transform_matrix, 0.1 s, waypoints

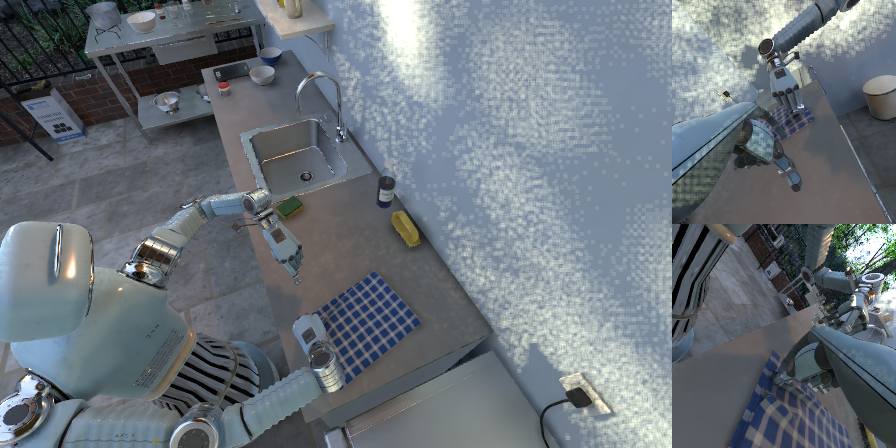R 431 233 933, 15 19 -97, -85 53 -3, 0, tips 18 78 127, 19 92 127, 7 68 81, -10 64 58, -22 62 51. L 295 370 1005, -2 -5 -100, -88 48 -1, 49, tips 16 -38 127, 16 -139 127, 7 -69 82, -9 -63 72, -20 -61 63. Camera 647 8 1885, -25 54 -80, 92 38 -3
right matrix: -0.510 -0.847 0.149 0.431 -0.826 0.531 0.190 0.233 -0.240 -0.027 -0.970 0.933; gripper: 0.000; thumb: 0.018 0.078 0.127; index: 0.019 0.092 0.127; middle: 0.007 0.068 0.081; ring: -0.010 0.064 0.058; little: -0.022 0.062 0.051
left matrix: -0.479 -0.877 -0.019 0.295 -0.876 0.480 -0.051 0.370 0.053 -0.008 -0.999 1.005; gripper: 0.049; thumb: 0.016 -0.038 0.127; index: 0.016 -0.139 0.127; middle: 0.007 -0.069 0.082; ring: -0.009 -0.063 0.072; little: -0.020 -0.061 0.063

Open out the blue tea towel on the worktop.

right matrix: -0.507 -0.847 0.161 0.433 -0.826 0.530 0.191 0.232 -0.247 -0.036 -0.968 0.955; thumb: 0.018 0.102 0.115; index: 0.023 0.068 0.116; middle: 0.007 0.067 0.077; ring: -0.010 0.065 0.058; little: -0.021 0.062 0.051
left matrix: -0.475 -0.880 -0.018 0.295 -0.878 0.476 -0.050 0.369 0.052 -0.008 -0.999 1.005; gripper: 0.037; thumb: 0.016 -0.048 0.128; index: 0.016 -0.133 0.128; middle: 0.007 -0.069 0.081; ring: -0.009 -0.063 0.071; little: -0.020 -0.061 0.061
